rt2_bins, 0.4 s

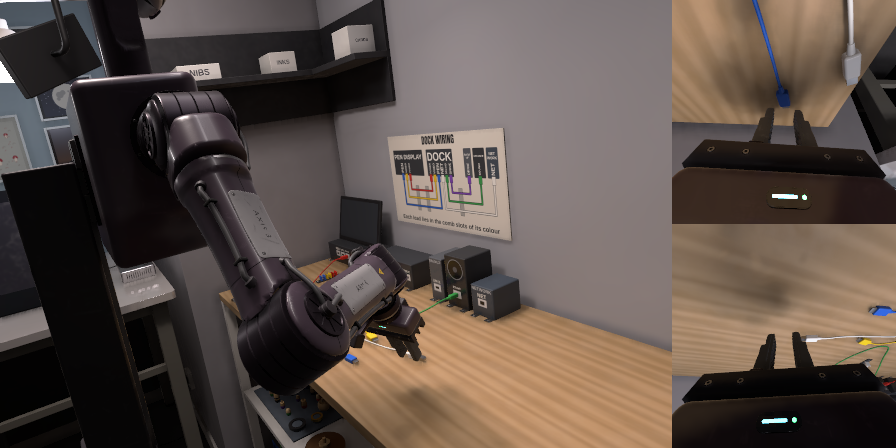R 414 -167 90, 42 12 -90, -29 96 0, 23. L 407 709 43, 5 47 -88, -99 12 0, 28. Base. Camera -86 -836 554, 48 85 -22, 84 -52 -15

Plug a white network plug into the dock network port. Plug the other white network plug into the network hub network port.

0 135 137 125 128 126 88 176 121 122 141 130 128 141 177 128 128 128
